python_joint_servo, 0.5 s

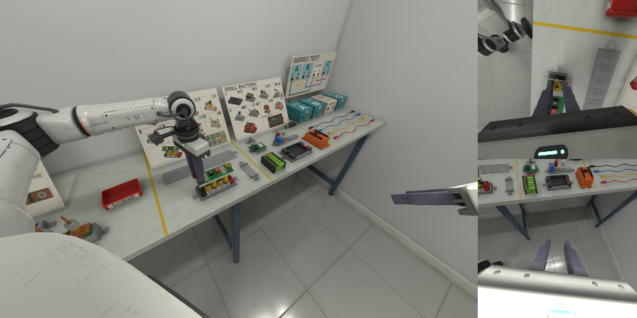R joints 80 62 -70 106 -95 66 4, 557 -226 183, 45 36 -82, 63 -77 0, 36. L joints 88 68 -88 106 -90 90 -157, 434 350 100, 0 0 -100, 27 96 0, 23. Torso joints 386. Base. Head 27 40. Camera 146 39 515, 68 35 -64, 46 -89 0
right.servo_j([1.388, 1.074, -1.229, 1.842, -1.651, 1.158, 0.068])
right.gripper.move(0.036)
left.servo_j([1.543, 1.183, -1.543, 1.848, -1.579, 1.575, -2.747])
left.gripper.move(0.023)
torso.move(0.386)
base.move(0.000, 0.000, 0.000)
head.move(0.473, 0.696)

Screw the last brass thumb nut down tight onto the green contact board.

left.servo_j([1.542, 1.183, -1.542, 1.848, -1.579, 1.575, -2.767])
left.gripper.move(0.034)
head.move(0.471, 0.697)
